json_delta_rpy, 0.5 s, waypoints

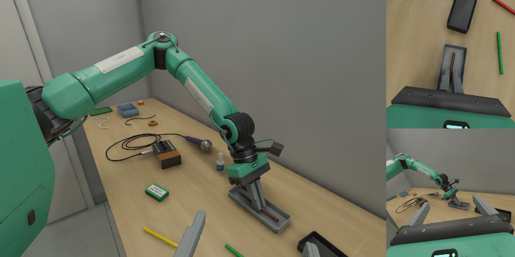R 505 -30 213, 32 94 -7, 94 -33 -6, 110. L 604 211 21, 26 -35 -90, -80 -60 0, 7. Camera 450 -177 419, -3 91 -41, 100 1 -4

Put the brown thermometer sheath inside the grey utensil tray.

{"right": {"position": {"x": 0.1, "y": 0.4, "z": -0.4}}, "left": {"position": {"x": -0.1, "y": -0.1, "z": -0.3}, "grip": 0.16}}
